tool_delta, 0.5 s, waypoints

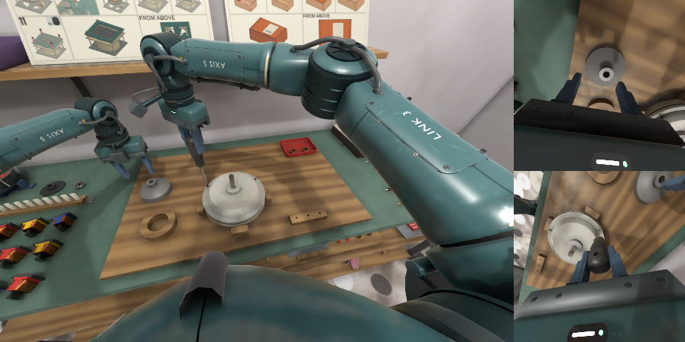R -167 275 376, 0 100 0, -84 0 54, 31. L -388 397 399, 0 100 1, 95 0 30, 64. Base. Camera 517, 0 70 71, 100 0 0

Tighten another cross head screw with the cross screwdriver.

R500500502500500535490 L500500500
